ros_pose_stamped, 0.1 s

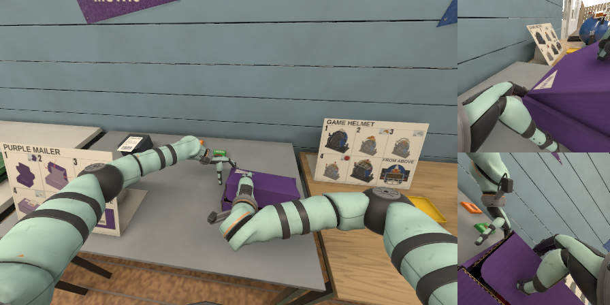R 476 20 139, 53 -4 -85, 85 -7 53, 52, tips 12 7 104, 17 71 106, 4 72 105. L 580 90 66, -39 -44 -81, -79 61 6, 81, tips 13 11 103, 17 -90 104, 3 -89 106. Base. Head 9 35. Camera 145 15 598, 73 13 -67, 16 -99 -2
right_pose: {position: {x: 0.4762, y: 0.0202, z: 0.1391}, orientation: {x: 0.708, y: 0.651, z: 0.188, w: 0.200}}
right_gripper: {position: 0.0520}
right_thumb: {thumb_x: 0.0120, thumb_y: 0.0070, thumb_z: 0.1040}
right_index: {index_x: 0.0174, index_y: 0.0714, index_z: 0.1056}
right_middle: {middle_x: 0.0035, middle_y: 0.0717, middle_z: 0.1054}
left_pose: {position: {x: 0.5800, y: 0.0905, z: 0.0657}, orientation: {x: 0.427, y: -0.849, z: 0.112, w: 0.289}}
left_gripper: {position: 0.0806}
left_thumb: {thumb_x: 0.0128, thumb_y: 0.0106, thumb_z: 0.1032}
left_index: {index_x: 0.0174, index_y: -0.0904, index_z: 0.1037}
left_middle: {middle_x: 0.0030, middle_y: -0.0894, middle_z: 0.1056}
base: {forward: 0.0000, left: 0.0000, turn_left: 0.000}
head: {pan: 0.158, tilt: 0.611}

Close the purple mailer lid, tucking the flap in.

right_pose: {position: {x: 0.4714, y: 0.0199, z: 0.1287}, orientation: {x: 0.709, y: 0.653, z: 0.182, w: 0.196}}
right_gripper: {position: 0.0485}
right_thumb: {thumb_x: 0.0129, thumb_y: 0.0100, thumb_z: 0.1043}
right_index: {index_x: 0.0173, index_y: 0.0713, index_z: 0.1056}
right_middle: {middle_x: 0.0035, middle_y: 0.0713, middle_z: 0.1054}
left_pose: {position: {x: 0.5795, y: 0.0906, z: 0.0654}, orientation: {x: 0.426, y: -0.850, z: 0.112, w: 0.288}}
left_thumb: {thumb_x: 0.0125, thumb_y: 0.0109, thumb_z: 0.1029}
left_index: {index_x: 0.0183, index_y: -0.0895, index_z: 0.1040}
left_middle: {middle_x: 0.0037, middle_y: -0.0894, middle_z: 0.1048}
